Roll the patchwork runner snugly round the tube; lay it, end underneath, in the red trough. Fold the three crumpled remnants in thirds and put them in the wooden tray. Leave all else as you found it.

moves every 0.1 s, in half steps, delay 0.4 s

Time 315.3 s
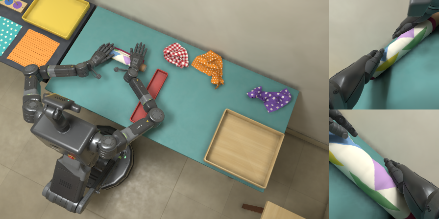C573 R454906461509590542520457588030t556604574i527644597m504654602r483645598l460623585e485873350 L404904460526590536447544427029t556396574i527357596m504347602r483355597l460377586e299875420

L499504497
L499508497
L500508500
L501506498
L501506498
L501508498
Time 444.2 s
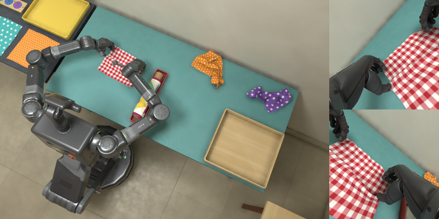C573 R454894437493600498540505591045t515517624i521577625m504577625r487577622l472580609e492851350 L408894469500600493430495429045t515483624i521423625m504423625r487422622l473420610e316852431

R513488534503490499500 L520488522500504500500
R508490527503492499500 L514492517
R506492519 L510492510
R502496508500498500500
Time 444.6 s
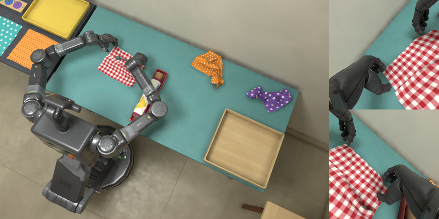C573 R457892447493600498533504594045t515517624i521577625m504577625r487577622l472580609e490850354 L414892475501600493427496431045t515483624i521423625m504423625r487422622l473420610e323851432

L502496501
hold
hold
hold
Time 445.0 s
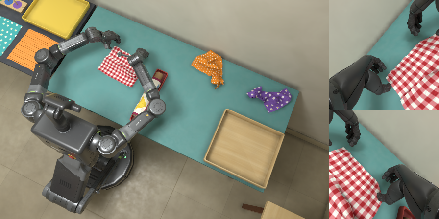C573 R459890453494600498528503596045t515517624i521577625m504577625r487577622l472580609e487849357 L417891479500600493426496433045t515483624i521423625m504423625r487422622l473420610e328850432

R497498489501500498500m500499500 L497498489i500501500r500501500l500501500
R493498480t500501500i500498500m500498500r500498500l500498500 L494498481503500499500t500498500i500502500m500502500r500502500
R486498467500502496500t500505500m500499500 L490500472504498500500t501495500i500501500m500501500l500502500
R483498459500504496500t500502500i500498500m500498500r500497500l500497500 L487500466t500498500i500501500m500501500r500502500l500501500
R481500456500504496500t500502500e515496481 L487502461504498502500t500498500i500501500r500502500l500502500
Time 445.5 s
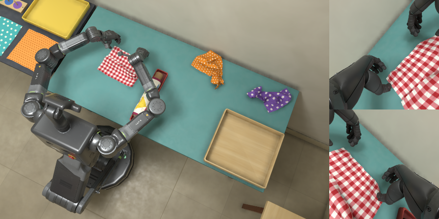C573 R459890453494600498528503596045t515517624i521577625m504577625r487577622l472580609e487849358 L417890479500600493426496433045t515483624i521423625m504423625r487422622l473420610e328850432

R482500457500502496500t500506499i500496499m500497499r500497500l500498500 L487502461504498502500t500494499i500504500m500502500r500503500l500503500
R484500457500502496500t500499500i500499500m501500500 L489502462505498503500t500501500i500500501m500500501
R483502459500502496500t500503500i500498500m500499500l500499500 L487504466504498502500t500497500i500501500m500501500
R486504467499502497500t500499501m500499501 L490504472t500501500i500501500m500502500
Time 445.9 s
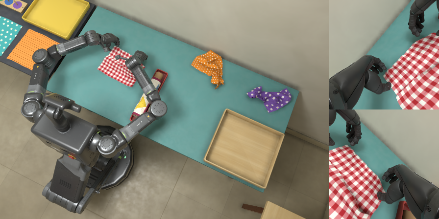C573 R457890447496600499529502596041t515520624i521575625m504575625r487575622l472577609e489849355 L415891474500600496427497432041t515480624i521424625m504424625r488425622l472422610e324850432

R486506475t500502500m500499500 L491506479t500498500i500503500m500501500e488498501
R490510481t500499500m500499500 L494506486500500500500t500494499i500505499m500502500
R492512485 L494506490t500501500i500501500
R491510486 L496506491i500499500
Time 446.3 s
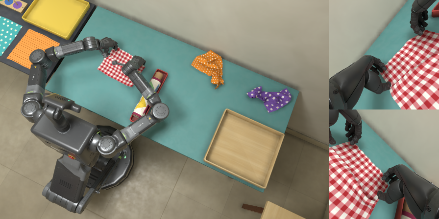C573 R454891439500600499531501595036t515522624i521573625m504574625r487573622l472575609e492849351 L413892467499600499428498431037t515478624i521426625m504425625r488427622l472425610e320851431

R491510486 L495508493
R491508486 L496510495
R491508486 L497510496
R491506486 L497510496
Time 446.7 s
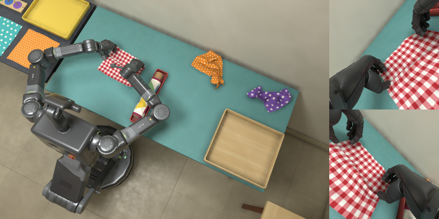C573 R452893436500600499531501595036t515522624i521572625m504573625r487573622l472575609e493850350 L412893465499600499428498431032t515476624i521429625m504427625r488427622l472425610e318851431

R491508486 L497508496
R492508489 L499508497
R494510490 L499510497
R494510490 L499510497
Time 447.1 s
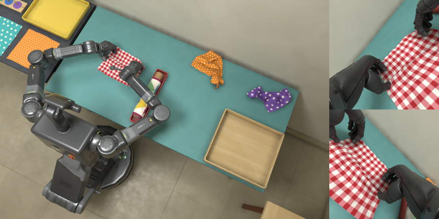C573 R450895433500600499531501595036t515521624i521572625m504573625r487573622l472575609e493852349 L411896464499600499428498431035t515478624i521428625m504428625r488427622l472425610e317852431

R494510490e502500496 L499508497
R496510491 L499506497
R495506493 L499506497
R497506494
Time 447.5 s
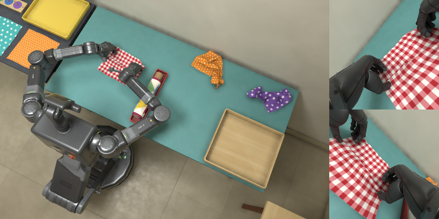C573 R449897431500600499531501595036t515521624i521572625m504573625r487573622l472575609e494853348 L411898464499600498428498431035t515478624i521428625m504428625r488427622l472425610e317853431

R497504494 L499502497
hold
hold
hold
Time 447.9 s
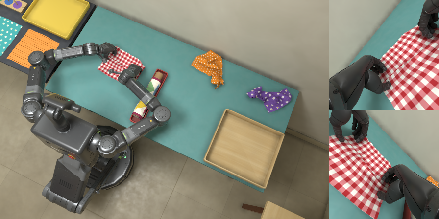C573 R448900430500600499531501595036t515521624i521572625m504573625r487573622l472575609e494853347 L411900463499600499428498431035t515478624i521428625m504428625r488427622l472425610e316854431

hold
R500498500 L498498499
R500500500 L498500499
hold
R499502497 L501502498
hold
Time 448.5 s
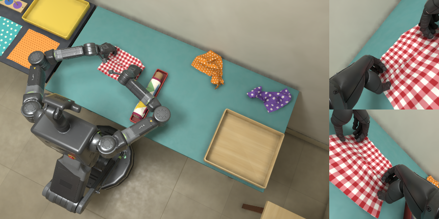C573 R448900429500600499531501595036t515521624i521572625m504573625r487573622l472575609e494854347 L411900463499600499428498431035t515478624i521428625m504428625r488427622l472425610e316854431

R499502497 L499502497
hold
R499502497t500498500i500502500m500501500r500502500l500501500 L498500499t500502500i500498500m500499500r500498500l500499500
L499502497
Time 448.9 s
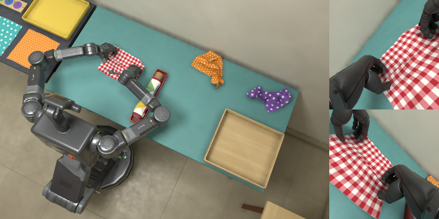C573 R448901429500600499531501595036t515521624i521572625m504573625r487573622l472575609e494854347 L411901463499600499428498431035t515478624i521428625m504428625r488427622l472425610e316855431

R498502495t500497500i500504500m500503500r500503500l500502500 L497502496t500503500i500496500m500497500r500497500l500498500
Rm500503500l500502500 L496502495
R498502495t500496500i500505500m500504500r500503500l500503500 Lt500503500i500495500m500496500r500498500l500497500
R498502495i500505500m500504500 L497500496i500495500m500496500
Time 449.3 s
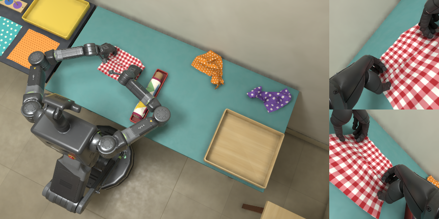C573 R448901429500600499531501595037t515521624i521572625m504573625r487573622l472576609e494854347 L411901463499600499428498431037t515479624i521428625m504427625r488426622l472424610e316855431

R498502495t500495501i500506501m500505501r500503500l500503500 L497500496t500503500i501494500m500495500r500498500l500497500
R498502495t501495501 L496500495m499495501r500498500
R498502495t501495501i500505501m500505501r500503500l500503500 Lt500503501i500495501m499495501r500497500l500497500
R498502495t501496500i500504500 L497500496
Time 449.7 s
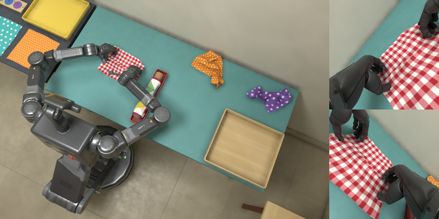C573 R448901429500600499531501595043t515518624i521576625m504576625r487577622l472579609e494855347 L411901463499600499428499431043t515482624i521424625m504424625r487424622l472422610e316855430

R498502495t500496499i500505500m500505500r500503500l500503500 L497502496t500503500i500498500m500495500r500497500l500497500
Rm500505500 L496502495
R498500495i500504500m500506500r500503500l500502500 L496500495t500503500i500498500m500495501r500497500l500497500
R498500495t499500500 L496500495i500498500
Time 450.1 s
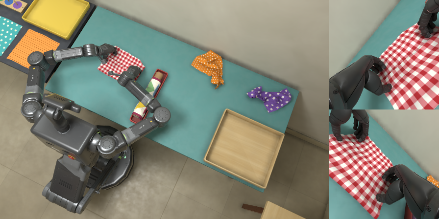C573 R447901428500600499531501595052t515513625i521580626m504580626r487580622l472582609e494855347 L410901462499600499428499431051t515485624i521418626m504420625r487421622l472418610e315855430

R498500495 L496500495i500499500m500497501
Rt500501500m500501500 Li500501500m501498500
Rm500499500 Lm501499500
Ri500499499 Lm501500500
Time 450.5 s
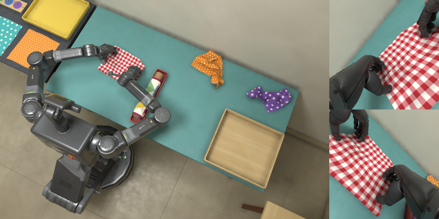C573 R447901427500600499531501595060t515510624i521585626m504585625r487583622l472585609e494855346 L410901462499600499428499431057t515488624i521416625m504416625r487418622l472415610e315855430

Rm500498500 Li500501500m500501501
R499500497i500498499
Ri500498500m500497500 Lm500502501
R499496497 L498498499m500502500
R500490500i500499501 L500494500m500502500
R501482503t500501500m500498500r500499500 L501488503t501498500i500501500r500503500l501504500
R502472505 L503478504t501494500i500504500m500502500r500505500l501506500
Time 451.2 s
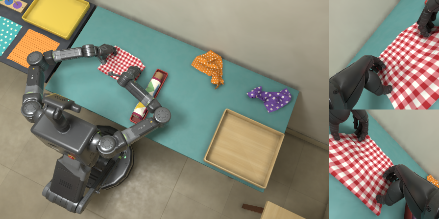C573 R447901427500600499531501595059t515511624i521584625m504585625r487584622l472585609e495855346 L409901462499600499428499431058t515489625i521417625m504415626r487417622l472414610e314855430

R504470514t500503500i500499500r500495500l500496500 L504476509t500499500i500501500m500501500r500502500l500502499
R506474526500498500500t500507500i500496500m500499500r500498500l500497500 L509480514500502500500t500495500i500503500m500503500r500504500l500504499
R511484538500494500500t500501500i501500500m500500501r500498500 L515486522500504500500t500500499i500501500r500499500l500499500
R516490550500494500500t500504500i500498500m500498500 L521488529500506500500t500497500i500502500m500501500r500499500
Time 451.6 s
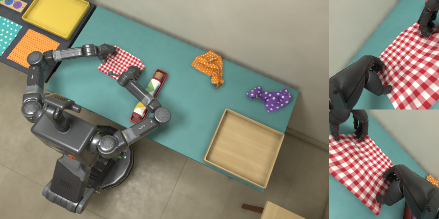C573 R447900427500600498531502595057t515511624i521583625m504583625r487584622l472585609e495854346 L410900462499600499428498431057t515489625i521417625m504417626r487418622l472415610e314855430

R518494555500494500500t500501500i500498500m500498500r500498500l500498500 L521490532502506501500t500493499i500505499m500503499r500500499l500499500
R516494559500494500500i500499500m500499500 L521492532502506501500t500499500i500501500m500501500r500501500l500501500
R514494558500492500500t500506500i500496500m500498500r500497500l500497500 L521492534500506500500t500495500i500503500m500503500r500503500l500503500
R516494559502492501500t500502500m500496500e477490531 L521492534500506500500t500501500i500500501m499500500
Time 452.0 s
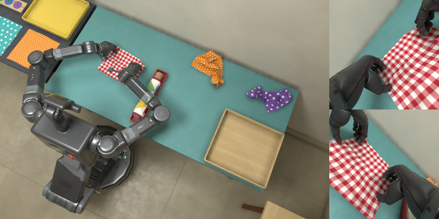C573 R449896432500600498530502596051t515515624i521581626m504582625r487580622l472582609e493852349 L411897465499600498427498432049t515484625i521420625m504419626r487422622l473420609e317853431

R516496554502494501500t500503500m500498500r500497500l500497500 L520494531501506498500t500496500i500503500m500501500r500503500l500503500
R516498550501494498500t500500501i500498500m500498500 L519496528501506498500t500501500m500503500
R513504539t500501500 L516502525t500498500m500501500
R510510528t500505499i500496499m500498499 L511508517502502501500t500502500m500503500
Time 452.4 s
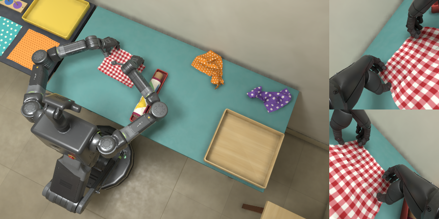C573 R452895444499600497525503597047t515517624i521579626m504580625r487578622l472580609e489852354 L416896472498600498424498435044t515481624i521423625m504421625r487422621l473420609e323852431

R507518517502500501500t500501500i500499500m500499500 L509514509502502501500
R505520507t500498500m500498500 L503518504
R503518504 L502518501
R500516500 L500516500
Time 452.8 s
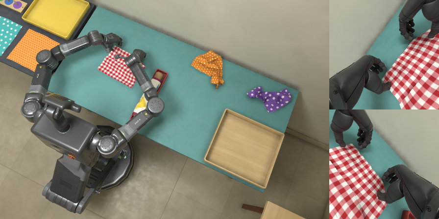C573 R455895454500600497521503598042t515520625i521575626m504577625r487576622l472577609e485850360 L419895478499600498422498438039t515479624i521426625m504424625r487425621l473423609e329852431

R500512500 L500512500
R501508498 L499508497
R499504497
L499500497
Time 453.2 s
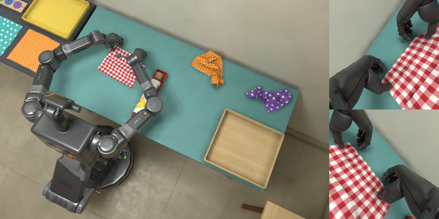C573 R456899457499600498521502598040t515520624i521574625m504575625r487575622l472577609e483852361 L421899480498600499421498438040t515481624i521426625m504426625r487425621l473423609e331854431

hold
hold
hold
hold
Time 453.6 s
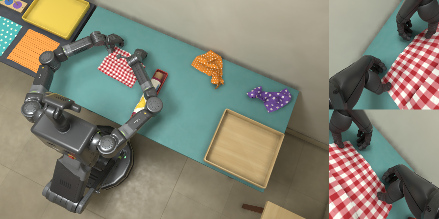C573 R457901457499600498521502598040t515519624i521574626m504574625r487575622l472577609e483853361 L421901480498600499421498438040t515481624i521426625m504426625r487425621l473423609e332855431

Rt500501500i500499500r500497500l500498500 Lt500499500r500503500l500503500
R500500496t500506499i500496499m500499500 L497498496t500495500i500503500m500502500
R498500495t501510499i500494499m500498500r500495500l500496500 L496500495t500490498i500505499m500503499r500504500l500504500
R498500492t501510498i500494499m500497499 L494500494t501489498i500506499m500504499r500503500l500503500
Rt500506499i500496500m500497500r500496500l500495500 Lt500493499r500504500l500504500
R498498495t500505499i500496500m500497500r500496500l500495500 L496498495t500495500i500504500m500503500r500503500l500503500
R498498495t500502500m500498500 L496498495t500498500r500504500l500504500
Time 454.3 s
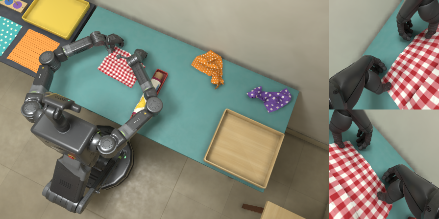C573 R457901457499600498521502598038t515521624i521574625m504574625r487573622l472575609e483854360 L421901480498600499421498438038t515480624i521427625m504426625r487427621l472425609e332855431

R499498493t500504500i500496500m500497500r500497500l500497500 L494498494t500496499i500504500m500503500r500503500l500503500
R499498493t500502500m500497500r500497500l500497500 Lt500498500m500503500r500505500l500505500
R499498493t500504500i500497500m500497500r500497500 L496498495t500497500i500504500m500503500
R498498495t500504499i500496499m500497500r500497500l500497500 Lt500496500m500503500r500503500l500503500
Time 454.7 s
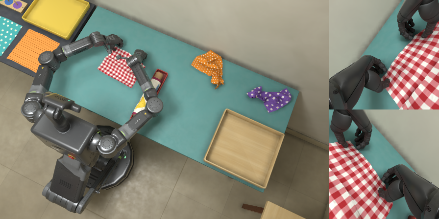C573 R456901456499600498521502598024t516531623i521568625m504571625r487568622l472570609e484854360 L420901479498600499421498438022t516469623i521432624m504430624r488431621l472429609e331855431

Rt500504499i500496499m500497500r500497500 L496498498t500496499i500504499m500503500r500503500l500503500
Rt500504499i500496499m500497499l501497500 Lt500496499i500504499m500503500r500503500l500503500
Rm500498500r500498500 Lt500497499m500503499r500503500l500503500
Rm500498500r500498500l500498500 L499496497m500502500r500502500
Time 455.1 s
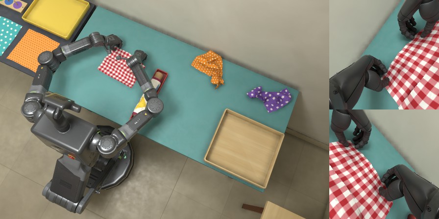C573 R456901455499600498521502598017t516534623i521565625m504567625r487564622l472566609e484854359 L419901479498600499421498438015t516466623i521436625m504434625r488437621l472435609e330855431

Ri500499500 Lt500498500i500501500m500502500r500502500l500502500
Rt500502500i500498500m500498500r500498500l500498500 Li500501500
Li500502500m500502500r500502500
R499500497t500502500m500498500 L499500497t500501500i500501500l501502500
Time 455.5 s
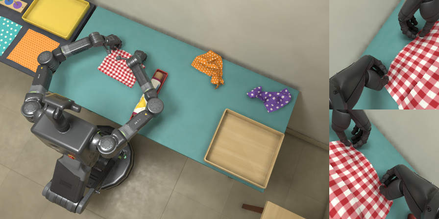C573 R456901455499600498521502598008t516539621i521560624m504564624r487561622l473563609e485854359 L419901479498600499421498438006t516461621i521441624m504438624r488440621l472439609e329855431

R499502497t500501500r500498500l500498500 L499502497t500503501i500500501r500502500
R499504497t499498501 L499504497t499504502i500499501
R499504497t499497501i500501501 Lt499508503i500494502m500497501r500494500l500494500
Rt499496502m500500501l500499500 L499504497i500493502l500494500
R500498500r500499500 L500498500500500500500t500505501i500492502l500495500
Rl500499500 Lt500504500
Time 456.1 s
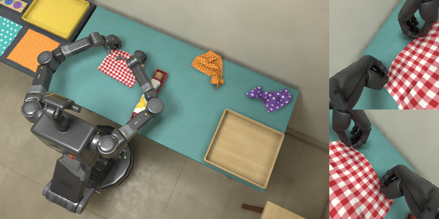C573 R456902455499600498521502598004t516541622i521558624m504561624r487558622l473560609e485854359 L419902478498600499421498438003t516460622i521443624m504441624r488443621l473441609e329855431

Ri500500501m500499500r500498500l500498500 Lt500502500i500494501
R499500497t500501500i500499500
hold
Rr500499500l500499500 Lt500499500
